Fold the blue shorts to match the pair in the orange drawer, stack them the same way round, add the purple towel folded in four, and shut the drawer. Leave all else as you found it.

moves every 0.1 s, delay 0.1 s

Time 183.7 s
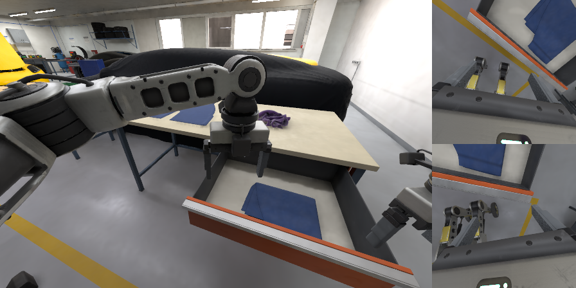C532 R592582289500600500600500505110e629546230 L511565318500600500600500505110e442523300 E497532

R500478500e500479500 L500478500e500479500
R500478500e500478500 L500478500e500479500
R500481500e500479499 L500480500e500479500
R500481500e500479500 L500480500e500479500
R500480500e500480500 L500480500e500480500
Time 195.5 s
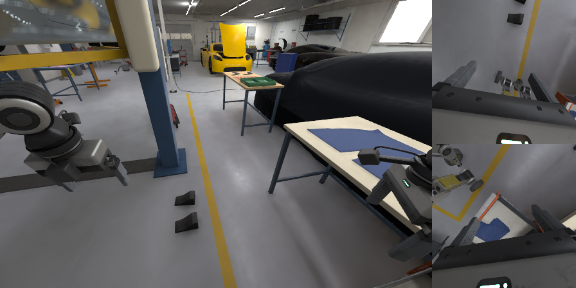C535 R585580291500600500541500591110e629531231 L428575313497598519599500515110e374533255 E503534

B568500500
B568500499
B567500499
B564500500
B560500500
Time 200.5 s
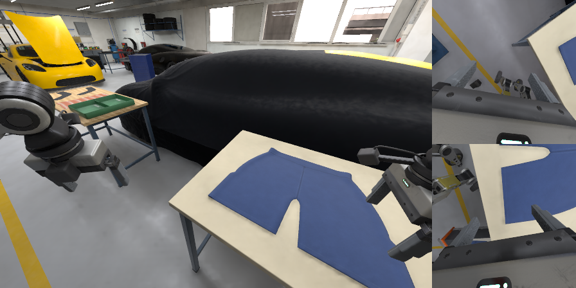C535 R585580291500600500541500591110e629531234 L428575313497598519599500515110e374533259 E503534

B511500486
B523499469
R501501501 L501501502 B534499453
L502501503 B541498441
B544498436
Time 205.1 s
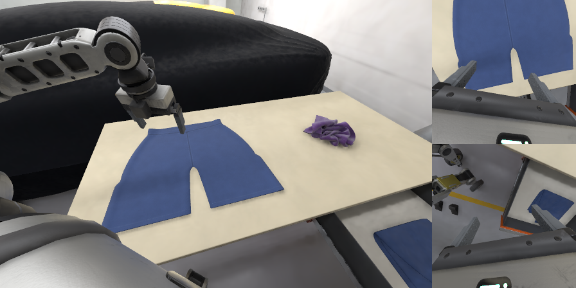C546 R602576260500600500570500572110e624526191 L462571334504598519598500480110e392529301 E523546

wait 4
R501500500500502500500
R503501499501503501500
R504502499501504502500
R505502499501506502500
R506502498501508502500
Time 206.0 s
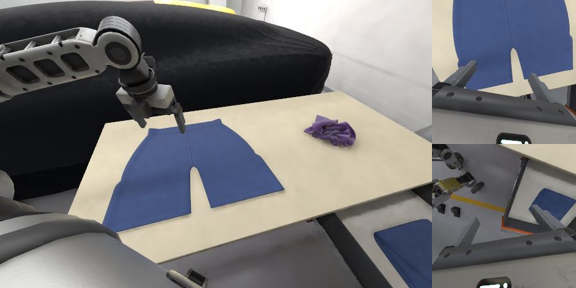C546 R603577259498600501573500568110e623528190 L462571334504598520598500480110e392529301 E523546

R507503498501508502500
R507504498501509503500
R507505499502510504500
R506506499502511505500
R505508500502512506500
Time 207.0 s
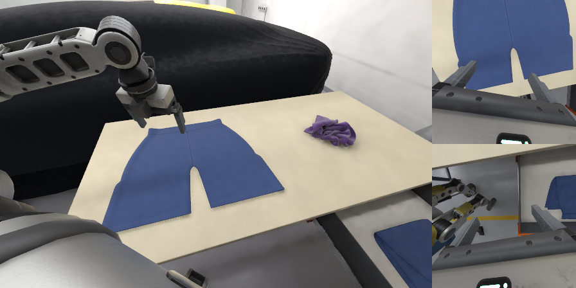C546 R609583259482598511593513536110e620536181 L462571334504598519598500480110e392529301 E523546

R489519519503512514500e496542509
R485518523503511514500e497535514
R484514523502509512500e497528515
R482512524502507512500e497526518
R479511527501505512500
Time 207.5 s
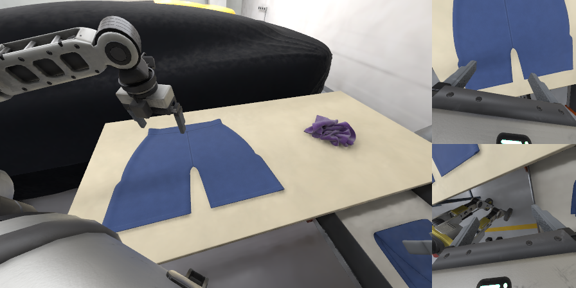C546 R602592269464591521593533518110e619555186 L462571334504598520598500480110e392529301 E523546

R475509529501503511500
R472506532500501510500e498519530
R469504533500500508500e499514534
R467502534499499507500e499511537
R465500533499497506500e498508539
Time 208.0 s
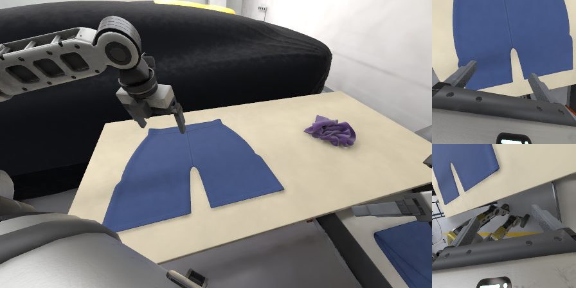C546 R587595286448583522585550515110e617566202 L462571334504598520598500480110e392528301 E523546

R465497532498496504500e498503541
R465496530498496502500e497498542
R465495528498495500500e497493542
R466494526498495498500e496489542
R468494524498495496500e495486541
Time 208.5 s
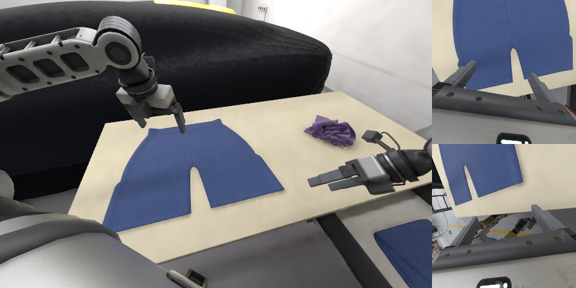C546 R568594303443581514582554520110e616567225 L462571334504598520598500480110e392528301 E523546

R471494521498495494500e494482539
R475494519498495492500e494479536
R479495517498496491500e493476534
R483496515499497490500e492474532
R487495514499498489500e492473528
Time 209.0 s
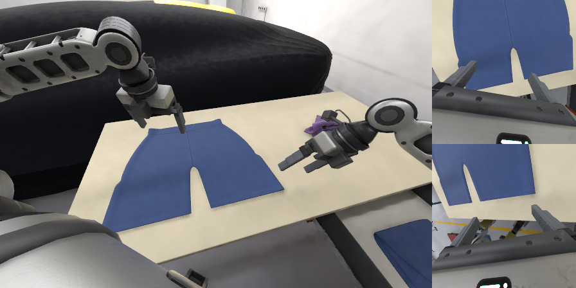C546 R554591314454589505587544525110e613556246 L462571334504598519598500480110e392529301 E523546

R491495513500498488500e491473525
R494496512500499488500e491471522
R497496511500500488500e491474518
R500496511501500489500e491476515
R503496510501500489500e491477513
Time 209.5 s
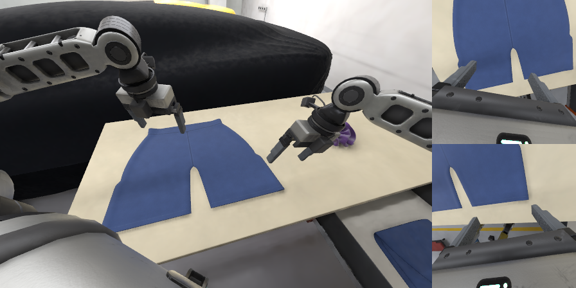C546 R550589320475597504593523527110e608542259 L462571334504598520598500480110e392529301 E523546

R504495509501501490500e491477512
R505495508502501491500e493480509
R505495508502501492500e492482508
R505496506502501493500e494484505
R505497505501501494500e495489504
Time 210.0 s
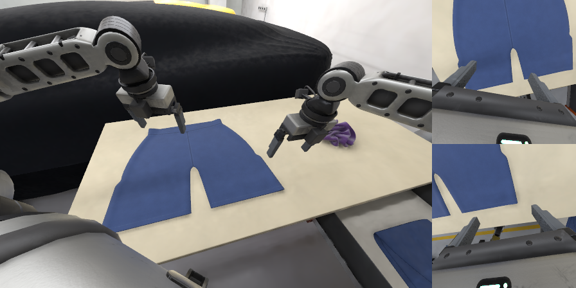C546 R553586325492599507596506526110e603530265 L462571334504598520598500480110e392529301 E523546

R504497504501501496500e496491503
R502497503501501497500
hold
hold
hold
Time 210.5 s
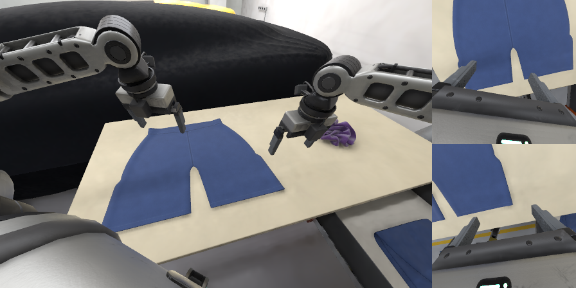C546 R554585326498600509597500524110e601525266 L462571334504598519598500480110e392528301 E523546

R500500500500500500497 L505501510502499500497
R500500500500500500491 L510503522504498500491
L516506533506497500500
R501501500500500500493 L519507540507497499493
L520507543508496499500
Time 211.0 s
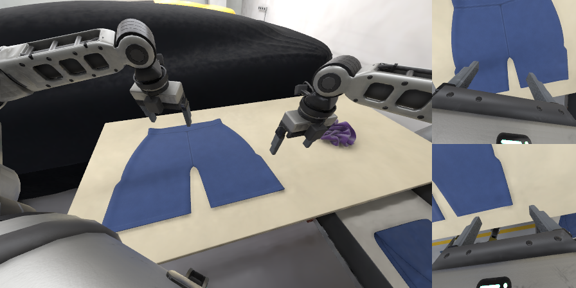C546 R554585326498600509597500524094e601525266 L467572345503597526599501484094e396529306 E523546

R500500500500500500494 L520506543508496499494
L521506543508496499500
R500500500499500501494 L521507544509496500494e526501518
R500500500 L520506544509496500500e525500516
R500500500500500500494 L520505544509497499494e527500515
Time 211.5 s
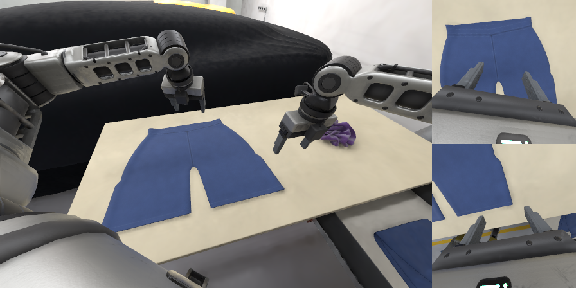C546 R554585326497600508597501524082e601526266 L478576368501592540600502491082e410531317 E523546

L520506543508497499500
R500500500500500500494 L521506544508496499494
L521506544509496499500
R500500500500500500494 L521506543509496499494
L520506543509496500500
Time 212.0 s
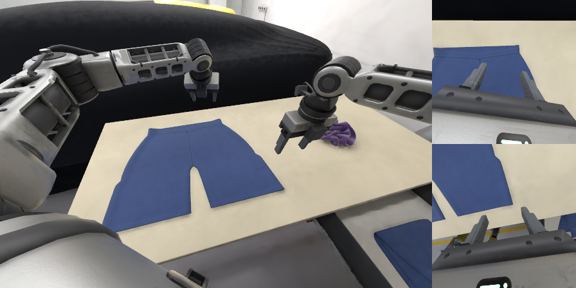C546 R554585326498600508597500524064e601526266 L489580392499585553600501499064e426532324 E523546

R500500500500500500493 L520506544509497500493
L521505544509497499500e543504506
L520505541508496499500
L516503533507497499500
L511503523505498500500
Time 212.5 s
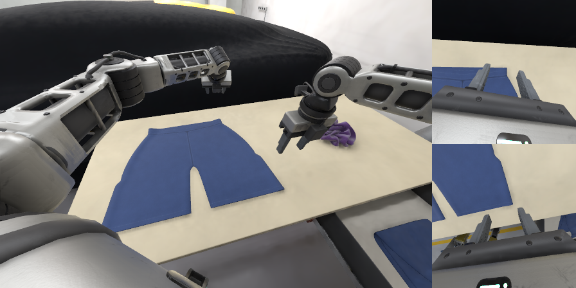C546 R554585326498600508597500524057e601526266 L500583414496577564600501506057e449536328 E523546

L505500513503499500500
R500500500500500500497 L502500504501500500497
hold
L500500500
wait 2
R500501499 L500501500
R500506499e501506500 L500506500e499504500
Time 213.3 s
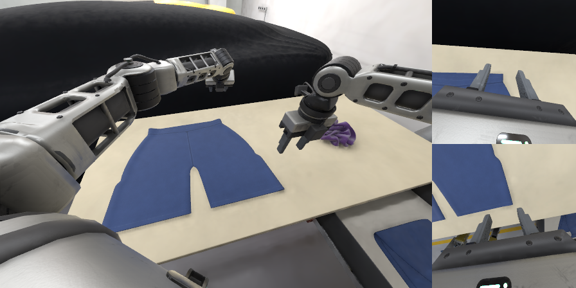C546 R554585326498600508597500524054e601526266 L502583419495574567600500507054e458537327 E523546

R500513500e500513500 L500513500e498512500
R500519501e500520500 L500519500e498519500
R500523501e500524500 L500523500e499524500
R500527500e500526500 L500527500e500526500
R500530500e500527500 L500530500e500527500
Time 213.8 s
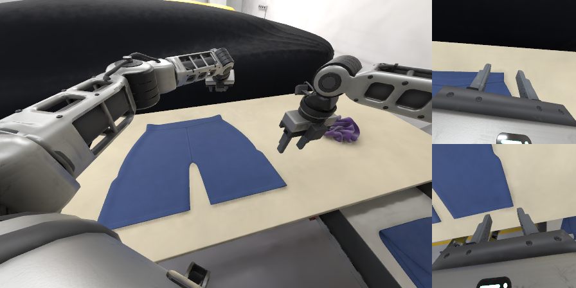C546 R554585326498600508597500524054e601525266 L502583419495574567600500507054e457537327 E523546

R500526500e500524500 L500526500e500525500
R499523500e500523500 L500523500e500523500
R499521500e500522500 L500521500e500522500
R500522500e500522500 L500522500e500522500
R500521500e501522500 L500522500e500522500
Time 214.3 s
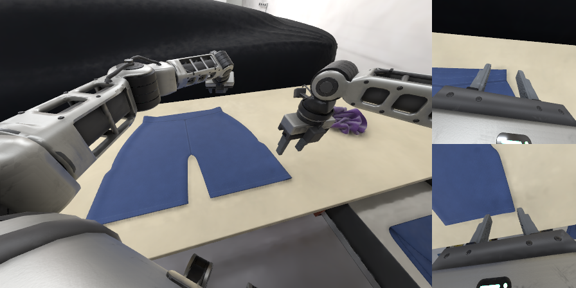C546 R554587326498600508597500524054e601526266 L502585419495574567600500507054e458538327 E523546

R500518500e501519500 L500519500e500519500
R500518500e500517500 L500517500e500517500
R500519500e500518500 L500518500e500518500
R500517500e500518500 L500518500e499518500
R500514500e500517499 L500515500e499517500
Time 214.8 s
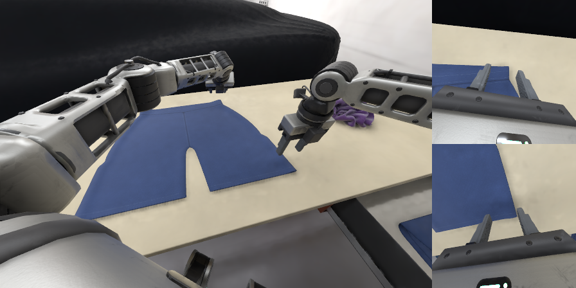C546 R554587326498600508597500524054e601527266 L502585419495574567600500507054e458538327 E523546

R500511500e500514499 L500510500e499514500
hold
hold
hold
hold
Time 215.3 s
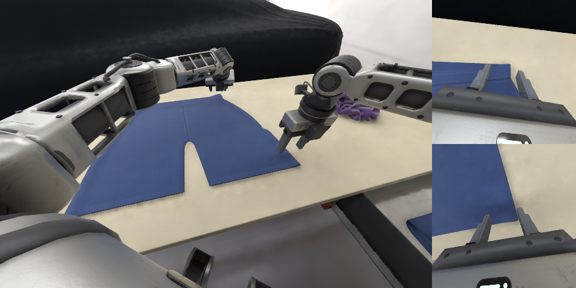C546 R554585326498600508597500524054e601525266 L502583419495574567600500507054e457537328 E523546

hold
R501505499 L500505501
R501510499 L500510501
R501515500499500500500 L500516501
R501518500498500500500 L500519502
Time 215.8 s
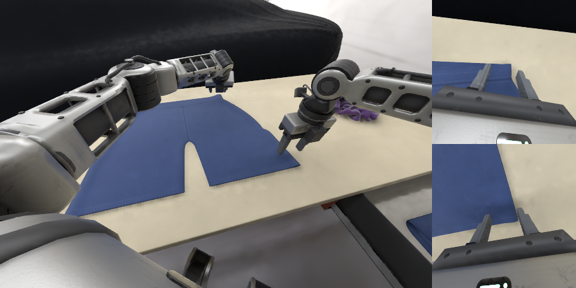C546 R555587326498600508597500524054e601527266 L501585419495574567600500507054e458538327 E523546

R501520499 L500520503
R501519499499499499500 L500519502500500499500
R501515500 L499514501
R501510500499500500500 L499510501
R501509500 L499510501
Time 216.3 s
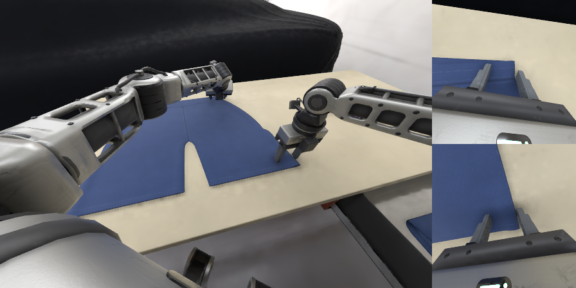C546 R555596326498600506597500525054e600531267 L501594420496574567600499507054e461543327 E523546

hold
hold
R500509500500500498490 L498509501499500500491
R498509499500500498490 L497509501499500499490
R498509499499500498493 L497509500499500499495
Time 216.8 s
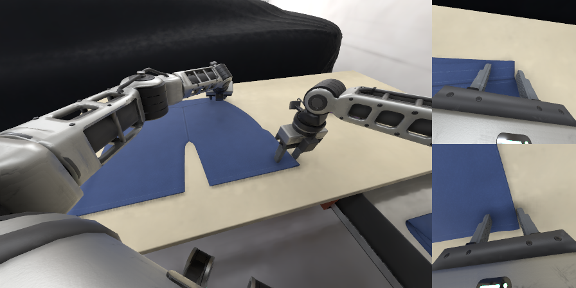C546 R555596327497600506597501525047e600532268 L501594421495573568600501507045e461543327 E523546

R498509499499500499490 L496509500498500499490
R498509499 L495510500
R498509499 L496510500
hold
hold
